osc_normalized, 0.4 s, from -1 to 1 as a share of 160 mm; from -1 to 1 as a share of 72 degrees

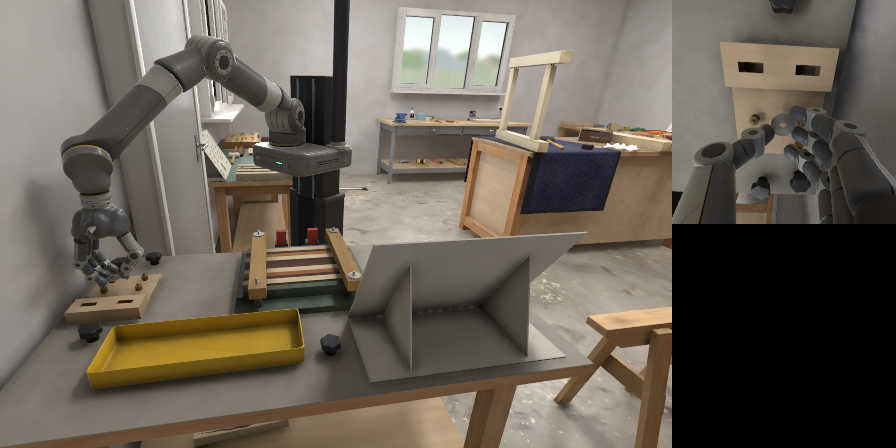R 725 132 908, 1 -1 -100, 80 -59 1, 22, tips 0 -25 175, 30 15 178, 0 20 178, -30 11 178. Base. Camera 909 1037 1353, -69 -62 -37, -68 73 3

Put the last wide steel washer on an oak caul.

[-0.369, 0.523, 0.144, 0.000, 0.000, 0.000, 0.76, 0.000, 0.000, 0.000, 0.000, 0.000, 0.000, 0.000, 0.000, 0.000, 0.000, 0.000, 0.000, 0.000, 0.000, 0.000]
